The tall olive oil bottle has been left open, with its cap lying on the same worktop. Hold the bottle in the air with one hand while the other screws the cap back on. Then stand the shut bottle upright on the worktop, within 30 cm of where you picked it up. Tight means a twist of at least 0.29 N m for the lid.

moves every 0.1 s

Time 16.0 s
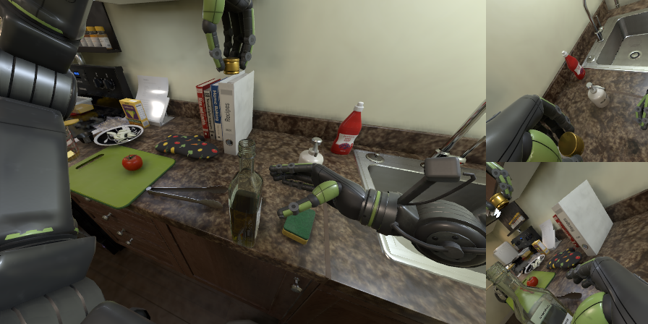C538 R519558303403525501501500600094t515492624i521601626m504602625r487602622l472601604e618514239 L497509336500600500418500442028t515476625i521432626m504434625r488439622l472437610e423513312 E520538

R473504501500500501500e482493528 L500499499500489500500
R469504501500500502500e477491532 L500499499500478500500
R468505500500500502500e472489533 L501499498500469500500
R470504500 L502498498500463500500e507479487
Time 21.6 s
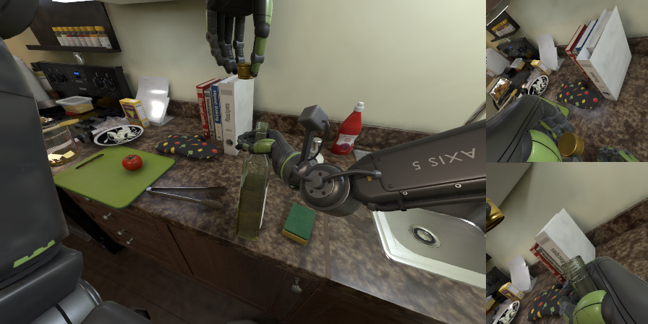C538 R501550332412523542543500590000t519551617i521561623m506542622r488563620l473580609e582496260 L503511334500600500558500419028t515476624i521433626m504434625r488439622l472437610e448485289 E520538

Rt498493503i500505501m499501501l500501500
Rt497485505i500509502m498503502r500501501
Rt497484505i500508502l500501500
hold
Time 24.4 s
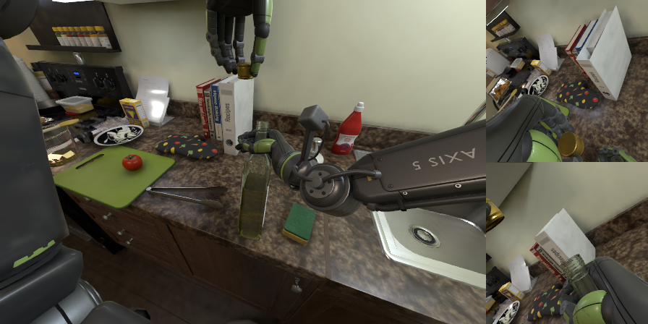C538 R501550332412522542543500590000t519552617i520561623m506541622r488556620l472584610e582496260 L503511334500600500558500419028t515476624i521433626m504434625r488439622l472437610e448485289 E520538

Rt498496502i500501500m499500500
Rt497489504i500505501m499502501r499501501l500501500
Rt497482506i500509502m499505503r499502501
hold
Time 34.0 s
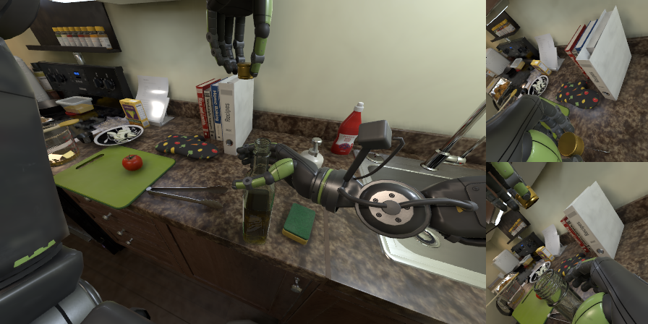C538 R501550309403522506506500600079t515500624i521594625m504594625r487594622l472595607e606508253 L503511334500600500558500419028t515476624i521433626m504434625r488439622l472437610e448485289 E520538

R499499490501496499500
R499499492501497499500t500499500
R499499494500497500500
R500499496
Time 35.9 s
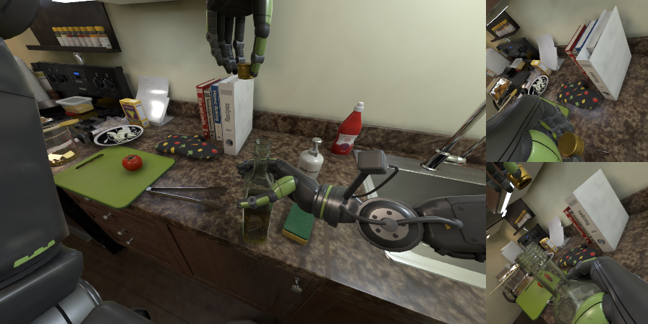C538 R502558306403522499499500600080t515499624i521594625m504594625r487594622l472595607e611517256 L503511334500600500558500419028t515476624i521433626m504434625r488439622l472437610e448485289 E520538

R502514499500499500500
R501512499500499500500t499500500i500495500m500495500r500495500l500496502
R500507500i500495500m500495500r500495500l500493501
Ri500495500m500495500r500495500l500494501
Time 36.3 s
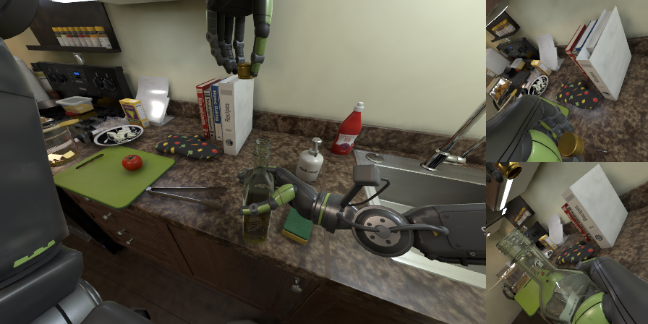C538 R503563306403522498498500600071t515500624i521586625m504587625r487587621l473586610e612522258 L503511334500600500558500419028t515476624i521433626m504434625r488439622l472437610e448485289 E520538

Rt500499500i500495500m500495500r500495500l500498500
Ri500495500m500495500r500495500l499506498
Ri500495500m500495500r500495500
Ri500495500m500495500r500495500
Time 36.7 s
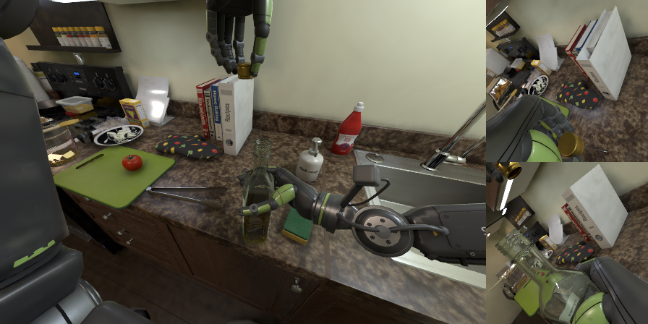C538 R503563306403522498498500600066t515499624i521580625m504580625r487581622l473586610e612522258 L503511334500600500558500419028t515476624i521433626m504434625r488439622l472437610e448485289 E520538

Ri500495500m500495500r500495500
Ri500495500m500495500r500495500
Ri500495500m500495500r500495500
Ri500495500m500495500r500495500
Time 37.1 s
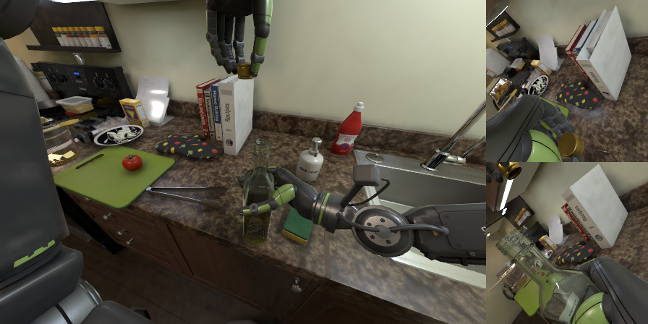C538 R503563306403522498498500600059t515499624i521574625m504574625r487574622l473587610e612522258 L503511334500600500558500419028t515476624i521433626m504434625r488439622l472437610e448485289 E520538

Ri500495500m500495500r500495500
Ri500495500m500495500r500495500
Ri500495500m500495500r501500500
R499499499i500501500m500495500r500501500
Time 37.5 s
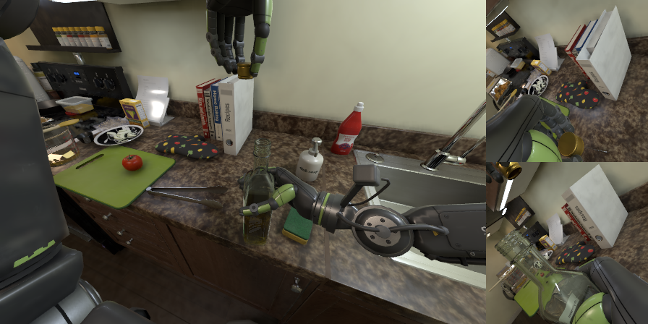C538 R503563306403522498498500600055t515498624i521569626m504567625r488572622l473587610e612522258 L503511334500600500558500419028t515476624i521433626m504434625r488439622l472437610e448485289 E520538

Rm500495500
Rm500495500
Rt500515501i500492499m500497499r500498499
Rt501529500i499485497m500495497r500496499l500502499
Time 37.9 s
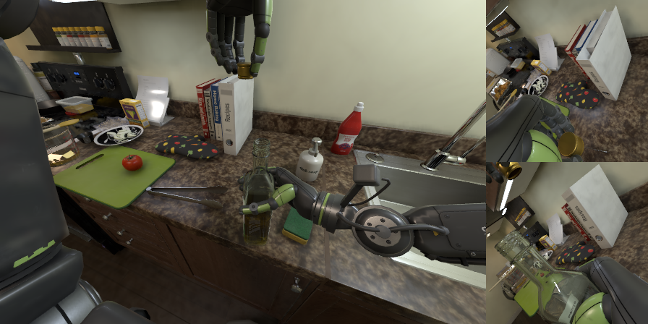C538 R503562306403522498498500600047t515505625i521568625m504565626r487572621l473587610e612522258 L503511334500600500558500419028t515476624i521433626m504434625r488439622l472437610e448485289 E520538

R499498499t502537496i499482494m500491495r500495499
R499495499t501529497i499481494m500489495r500494499
R499490499t501525497r501493499
R499484499i500483495
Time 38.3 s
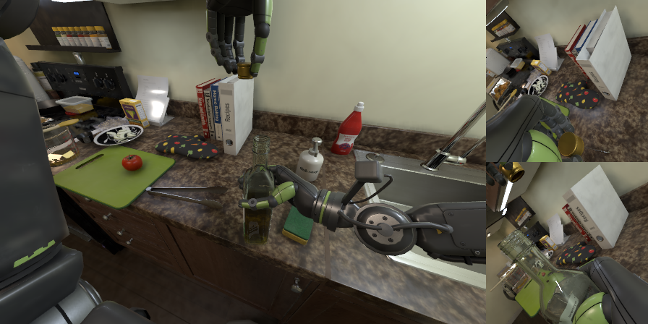C538 R502560306402522498498500600039t515512624i520567624m503565625r487571622l473586610e612521257 L503511334500600499558500419028t515476624i521433626m504434625r488439622l472437610e448485289 E520538

R500482499r501493498
R500482499
R500483499
R500486499500500499500
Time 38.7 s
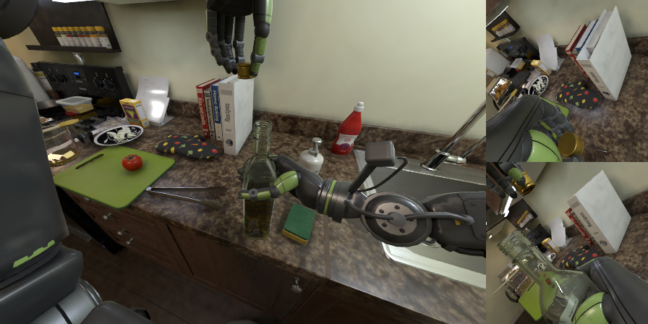C538 R502555306402522498498500600039t515512624i520567624m503565625r488571622l473586610e612517254 L503511334500600500558500419028t515476624i521433626m504434625r488439622l472437610e448485289 E520538

R500490499
hold
hold
R500498499
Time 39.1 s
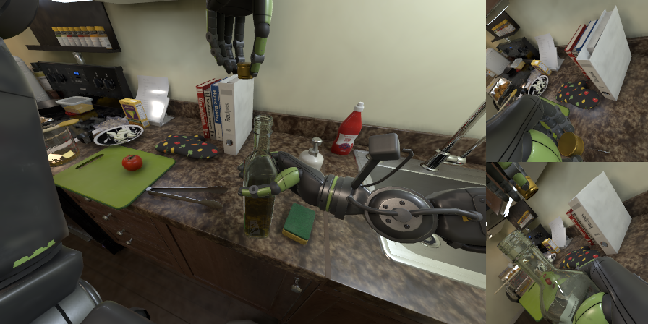C538 R503553306402522497498500600039t515512624i520567624m503565625r488571622l473586610e612515253 L503511334500600500558500419028t515476624i521433626m504434625r488439622l472437610e448485289 E520538

hold
R500498500
R499497503500502499500
R499497507500504499500
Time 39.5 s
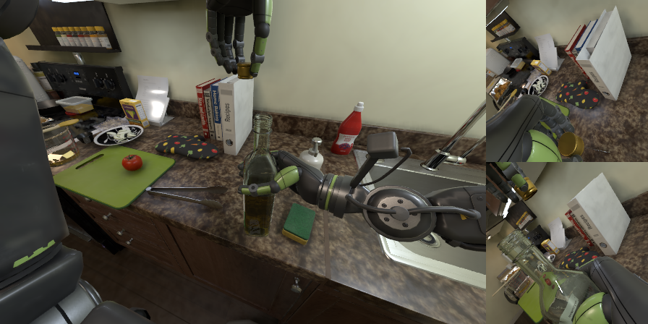C538 R502552307402522499499500600039t515512624i520567624m503565625r488571622l473586610e611515253 L503511334500600500558500419028t515476624i521433626m504434625r488439622l472437610e448485289 E520538

R499497511500507499500
R498497514500509499500
R497497518500511499500
R497496521500512500500
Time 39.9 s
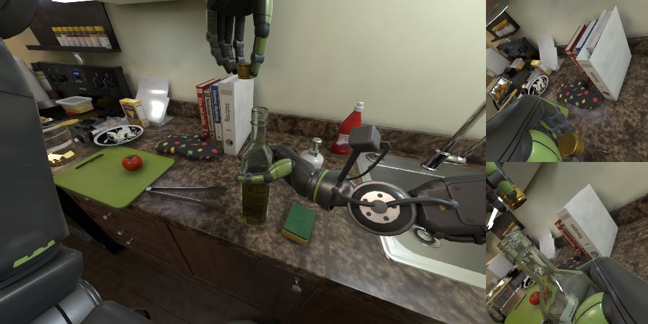C538 R502552314403522511511500599039t515512624i520567624m503565625r488571622l473586610e604508255 L503511334500600500558500419028t515476624i521433626m504434625r488439622l472437610e448485289 E520538

R498496524500514500500
R497496526500515499500i500484496m501488495l498503499
R497497524500514499500e470486510
R497496521500513500500e474490509
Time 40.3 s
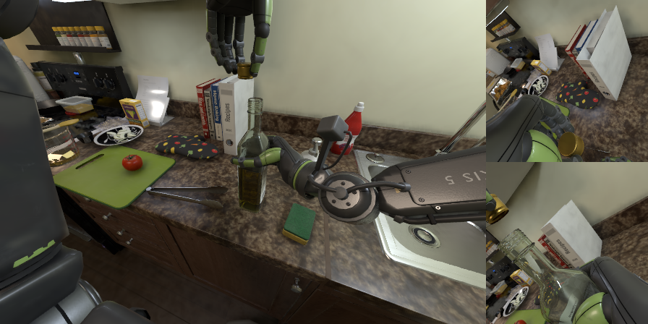C538 R502552327408522533534500594039t515512624i521567624m503565625r488571622l472586610e592501259 L503511334500600500558500419028t515476624i521433626m504434625r488439622l472437610e448485289 E520538

R498496517500511500500e477491507
R499496513500509500500e480492504 L501499498
R500497509500506499500e485495502 L505501496
R500498506499504499500e489496501 L510503493
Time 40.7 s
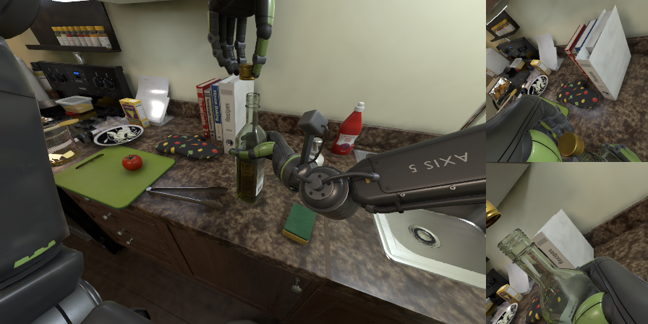C538 R501551333413522543544500590039t515512624i521567624m504565625r488571622l472586610e584498262 L504511333500600500558500419028t515476624i521433626m504434625r488439622l472437610e449485289 E520538

Re493497501 L512504492
Rt501524497r500494499l500503499 L511504493
R500498498 L506502495
L502500497
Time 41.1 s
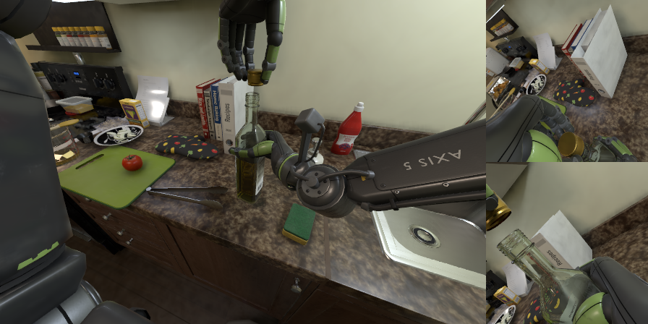C538 R501551334413522545546500589039t514512624i521567624m504565625r487571622l473586610e583498262 L508513331500600500558500419028t515476624i521433626m504434625r488439622l472437610e451485289 E520538

hold
hold
hold
hold
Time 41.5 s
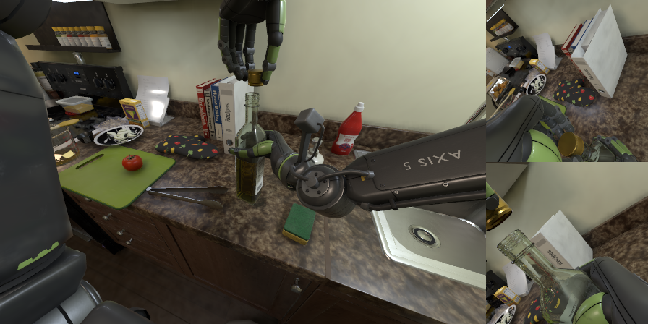C538 R501551334413522545546500589039t514512624i521567624m504565625r487571622l473587610e583498262 L508513331500600500558500419028t515476624i521433626m504434625r488439622l472437610e452485289 E520538

R501498498
R502497498 L501498498
hold
L500499498501500500500
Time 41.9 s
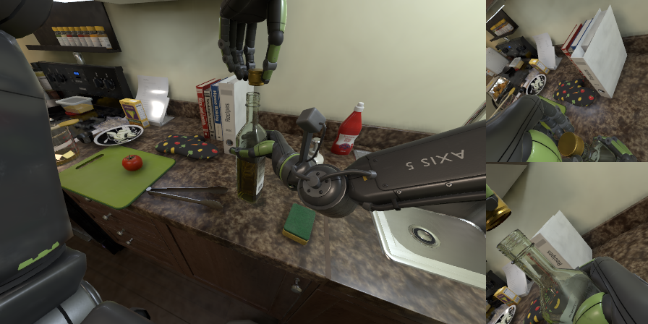C538 R502551334413522545546500589039t514512624i521567624m504565625r487571622l472587610e583498262 L508513331500600500558500419028t515476624i521433626m504434625r488439622l472437610e452485289 E520538

L500499498
hold
L499500498
L498503498499500500500
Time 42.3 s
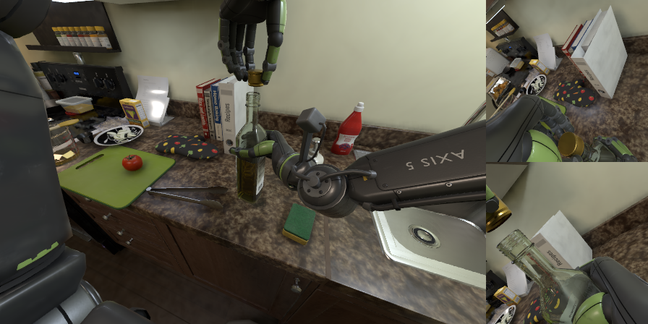C538 R502551334413522545546500589039t514512624i521567624m504565625r487571622l472587610e583498262 L508513331500600500558500419028t515476624i521433626m504434625r488439622l472437610e451485289 E520538

L497505497498500500500
L497506497
L498506498499500500500
Rt502524497i500485496r500493498 L499504498
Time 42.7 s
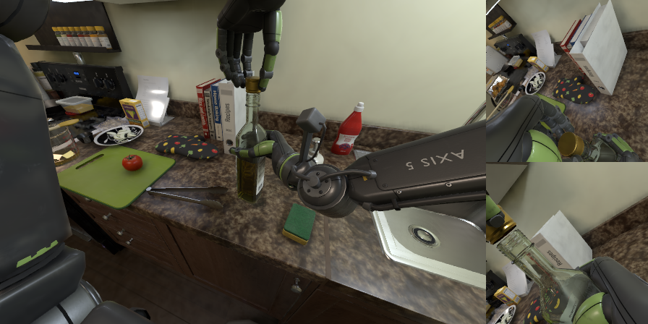C538 R502551334413522545546500589039t514512624i521567624m504565625r487571622l472587610e583498262 L507516331500600498558498419028t515476624i521433626m504434625r488439622l472437610e450486290 E520538

L500503498
L500503498
L500504498
L500503499
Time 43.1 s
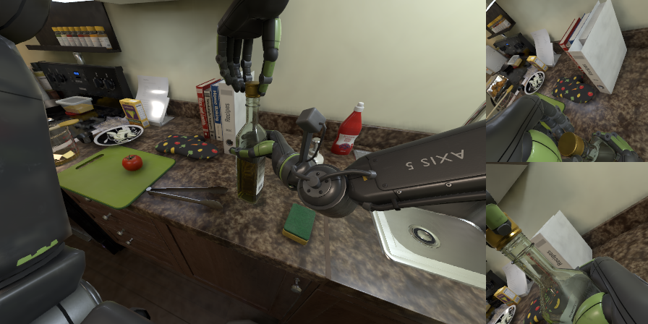C538 R502551334413522545546500589039t514512624i521567624m504565625r487571622l472587610e583498262 L506518330500600498558498419028t515476624i521433626m504434625r488439622l472437610e449486290 E520538

R500498499 L500502499
hold
hold
hold
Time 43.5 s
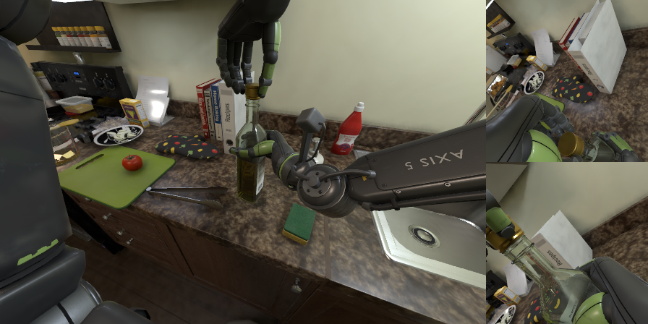C538 R502551334413522545546500589039t514512624i521567624m504565625r487571622l472587610e583498262 L506519331500600498558498419028t515476624i521433626m504434625r488439622l472437610e449486291 E520538

L500502498t500492499i500504499m500502499
L500504498t501484496i500508498m500504498
L500505498t502477493i499513496m500506497
L500505498500502500500t502477493m500507498
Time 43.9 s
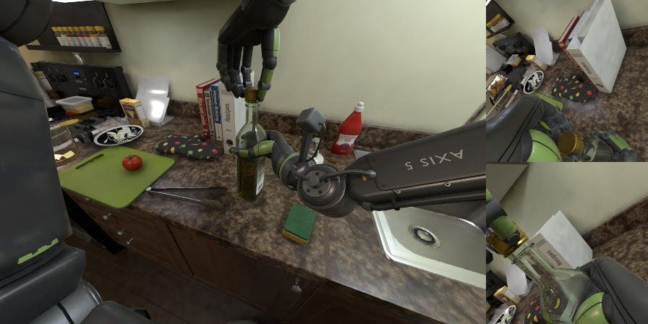C538 R502551334413523545546500589039t514512624i521567624m504565625r487571622l472587610e583498262 L506521330500600498558498418025t515473624i521433626m504434625r488439622l472437610e448487291 E520538

L501503498500514500500i499514496m500508498r500501500l500501500
L501500499501528500500m501508498e475506504
L499499498501540499500
L499499498500547498500t501476492i500515496
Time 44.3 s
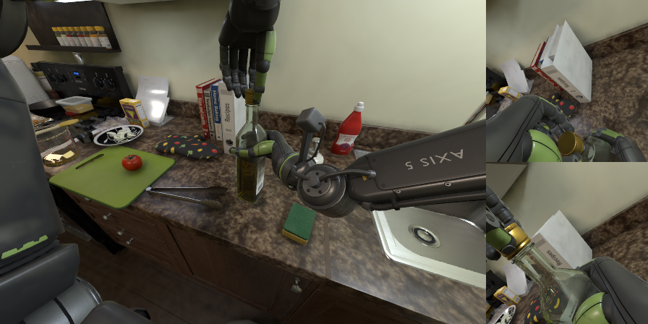C538 R502551334413522545546500589039t514512624i521567624m503565625r487571622l472587610e583498262 L507522330499600498515498401025t516473624i521433625m504434625r488440622l472438610e438489294 E520538

L499499499500548498500t501475492e461523516
L499500499500549499500t501473491i499516495m500509497
L500500498501549499500t502474491
L500500498501549499500e477530519
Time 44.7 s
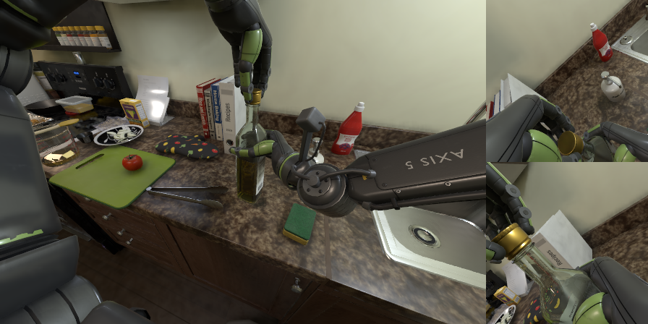C538 R502551334413523545546500589039t514512624i521567624m503565625r487571622l472587610e583498262 L507522330500600498445498416024t515473624i521433626m503434625r488440622l472438610e424500301 E520538

L500500498500549499500t501478493i499514496m501508497
L499500498500550499500
L499501498500550499500e501524520
L499501498500550499500t501479493m501507497
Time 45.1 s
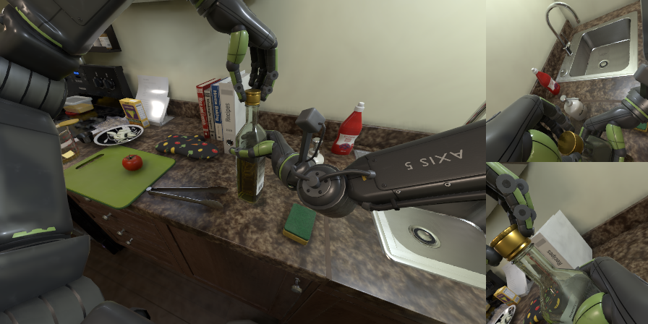C538 R502551334413523545546500589039t514512624i521567624m503565625r487571622l472588610e583498262 L507522329500600498403499475024t515473624i521433626m504434625r488440622l472438610e421512309 E520538

L500501498500550499500
L500502498500551500500
Rt504524497i500485497m501488494 L500502498500551500500t501477493i499515496m501508497e535509517
R502497498500500500500 L500502497500549500500
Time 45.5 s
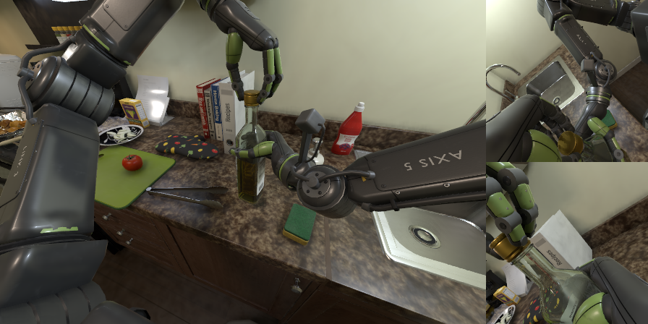C538 R502551334414523545546500589039t514512624i521567624m503565625r487571622l472588610e583498262 L506522329500600498408501539024t515473624i521433626m504434625r488440622l472438610e431518317 E520538

L499501497500544500500
L499502498500537500500t500483495i499512497m500506498
L500502498500521501500t500494498i500504499m500502499
Lt500501500i500499500m500499500r500499500l500499500
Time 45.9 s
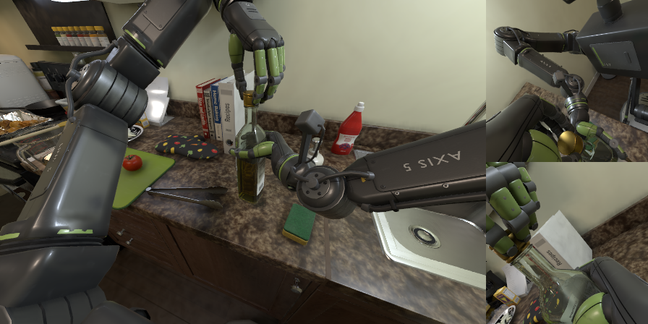C538 R501552334414522545546500589039t514512624i521567625m504565625r487571622l472588610e583498262 L506522329501600497438503578025t515473624i521432626m504433625r488440622l472438610e444520321 E520538

R500496498 Lt500503500i500497500m500497500r500496500l500496500
Lt500505500i500495500m500495500r500494500l500494500
L500500498501498501500t500511500i500491499m500490500r500488500l499484500
L500499498501496501500t500508500i500494499m500490500l500487500
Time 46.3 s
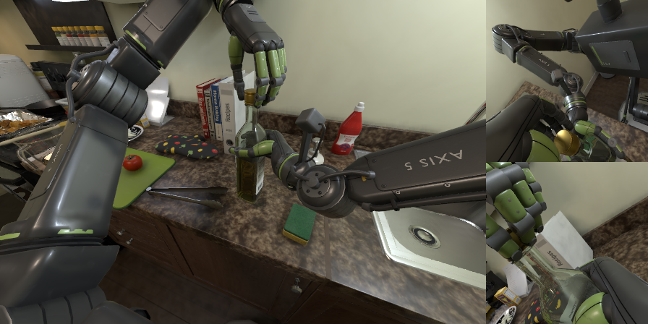C538 R502551334413522545546500589039t515512624i521567625m504565625r487570622l472588610e583498262 L506522329500600498437502578042t515481624i521424625m504425625r488430622l472426610e444520321 E520538

L501498498500484501500t500504500m500496500r500490500e484497496
L502498497500469501500
L500498497500457501500m500502500
L500499498500450501500i500501500e459494485
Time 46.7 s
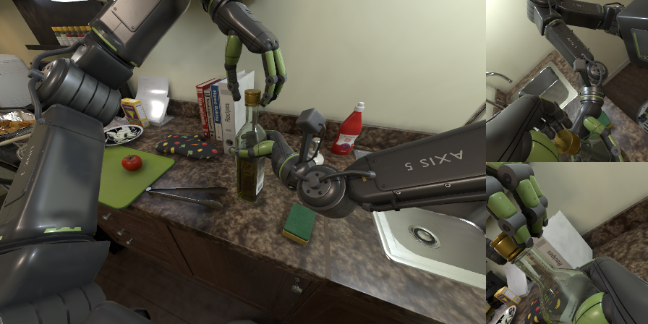C538 R502551334413522545546500589039t515512624i521567625m504565625r487570622l472588610e583498262 L506523329499600497408500539045t515483624i521423625m504423625r488423622l472421610e433519318 E520538

L501499498500446501500
L503499498500446501500
L504499498500447501500e480481478
L503499498500446501500e489475477
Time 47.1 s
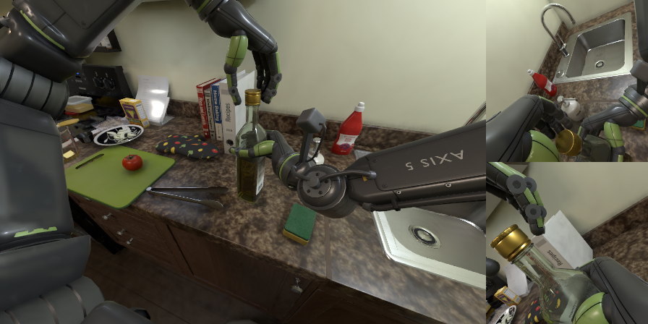C538 R502551334413522545546500589039t515512624i521567625m504565625r487570622l472588610e584498262 L507523329499600497408498461045t515483624i521424625m504423625r488423622l472421610e420512309 E520538

L502498498500447501500
L502499499500448501500
L502499499500453501500e515472481
L502499499500462501500
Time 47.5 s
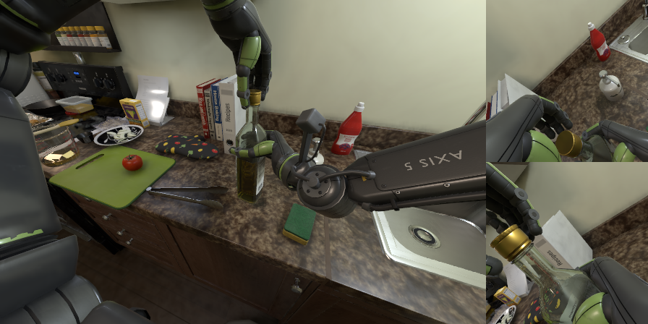C538 R502551334413522545546500589039t515512624i521567625m504565625r487570622l472588610e583498262 L507524330500600497451497413045t515483624i521424625m504423625r488423622l472421610e423501301 E520538

L501498498501477500500
hold
L500499498500499500500
hold
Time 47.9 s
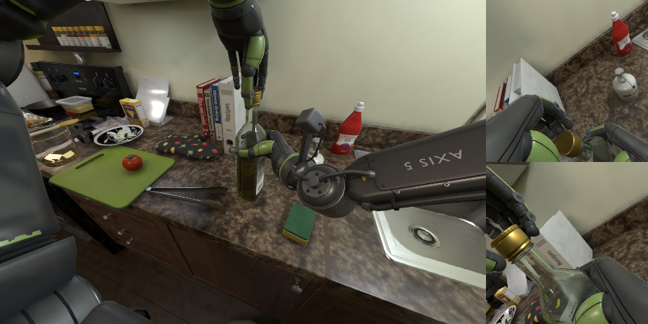C538 R502551334413522545546500589039t515512624i521567625m504565625r487570622l472588610e583498262 L507523330500600498470498405045t515483624i521424625m504423625r488423622l472421610e426497299 E520538

hold
hold
hold
L502499497
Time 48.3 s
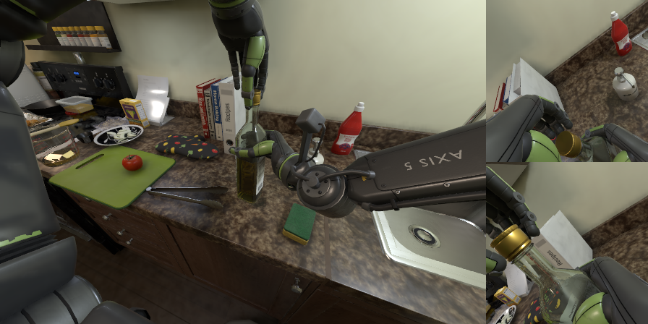C538 R502551334413522545546500589039t515512624i521567625m504565625r487570622l472588610e583498262 L507523330500600498470498405045t515483624i521424625m504423625r488423622l472421610e426497299 E520538

hold
hold
hold
L499498498
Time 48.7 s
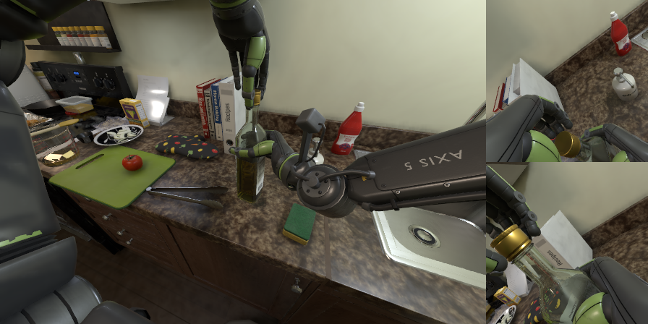C538 R502551334413522545546500589039t515512624i521567625m504565625r487570622l472588610e583498262 L507524330500600498470498405045t515483624i521424625m504423625r488423622l472421610e426497299 E520538

L498497498t500495500i500504500m500505500r500505500l500503500
L498498498
Li500504500m500505500r500505500l500503500
Lt500497500i500504500m500505500r500506500l500504500
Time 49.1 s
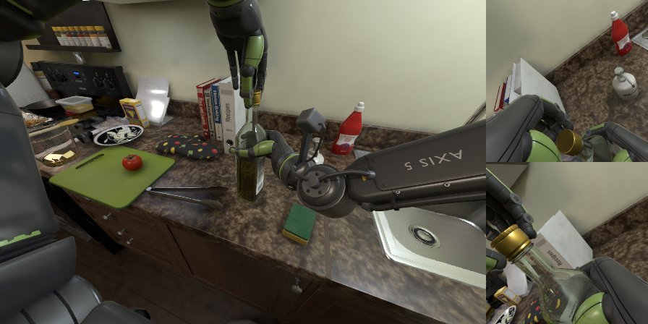C538 R502551334413522545546500589039t515512624i521567625m504565625r487570622l472588610e583498262 L506523330500600498470498405036t515479624i521428625m504428625r488428622l472424610e425498299 E520538

Lt500497500i500504500m500505500r500506500
Lt500497500i500504500m500505500r500506500l500504500
Lt500497500i500504500m500505500r500506500l500505500
Lt500497500i500499500m500505500r500506500l500505500
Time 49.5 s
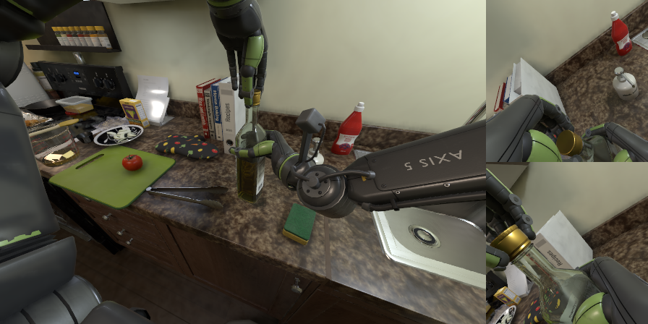C538 R502551334413522545546500589039t515512624i521567625m504565625r487571622l472588610e583498262 L506523330500600498470498405028t515476624i521432625m504435625r488437622l472431610e425498299 E520538

Lt500496500i499502500m500501500r500502500l501506500
Lt501483496i499509498m500503498
Lt502477493i499513497m501506497
hold
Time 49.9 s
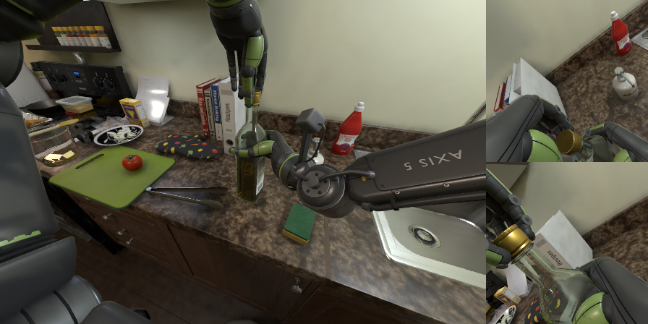C538 R502551334413522545546500589039t515512624i521567625m504565625r487570622l472588610e583498262 L506523330500600498470498405025t515473624i521432625m504434625r488438622l473435610e425498299 E520538

L501498498500502500500t502478493i500514496m501509497r500502500l500503500
L500498498500510500500t501479493
L500499498500520500500t501478493i499515496
L500499498500528500500e486516509
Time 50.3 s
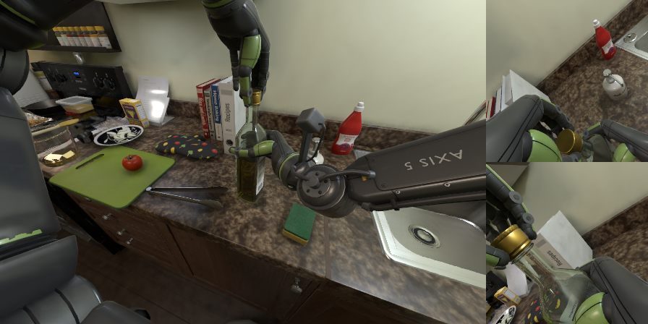C538 R502551334413522545546500589039t515512624i521567625m504565625r487570622l472588610e583498262 L506523329499600498451498413025t516473624i521432625m504434625r488440622l473438610e423500301 E520538

L500500498500533499500t501477492m500510497
L500499498500535499500t501476492i499516496
L500500498500535499500i499516495
L500500498500535499500t501474491i499517495m501510496
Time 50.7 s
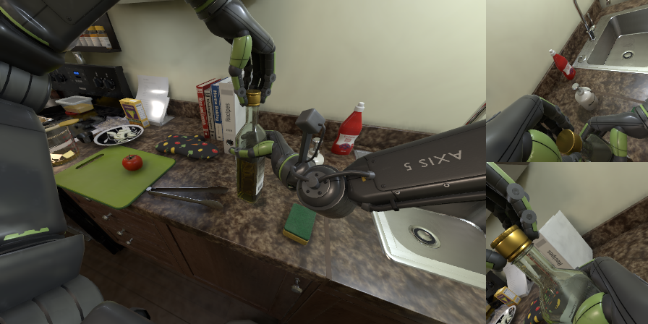C538 R502551334414522545546500589039t515512624i521567625m504565625r487570622l472588610e583498262 L506523329500600497415499448024t516473624i521432626m503435626r488440622l473438610e419509306 E520538

L500500498500535500500t502472489i500518494e502516513
L500500498501535500500t502470488i500519494m501511496
L500500497501535499500t502469488
L500500498500535499500
